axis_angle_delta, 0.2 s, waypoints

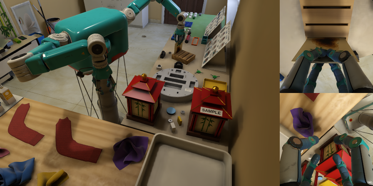R 431 -309 336, 1 0 -100, -32 95 -1, 42, tips 0 -28 123, 28 0 123, 0 27 123, -27 0 123. L 279 653 136, 0 0 -100, 65 -76 0, 7, tips 0 9 125, 10 0 124, 0 -12 125, -12 0 125. Base. Camera 967 -697 872, -49 57 -66, 78 63 -2

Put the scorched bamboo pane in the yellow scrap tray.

right position: 0.0 0.0 0.0; gripper: 4.2; thumb: 0.0 0.1 -0.1; index: 0.0 0.0 0.0; middle: 0.0 0.0 0.0; ring: 0.0 0.0 0.0
left position: 0.1 -0.1 2.0; rotation: -0.24 -0.42 -0.87 0.9; gripper: 0.4; thumb: 0.0 -0.4 -0.3; index: -0.6 0.0 -0.2; middle: 0.0 0.4 -0.3; ring: 0.4 0.0 -0.3
base: 0.0 0.0 0.0
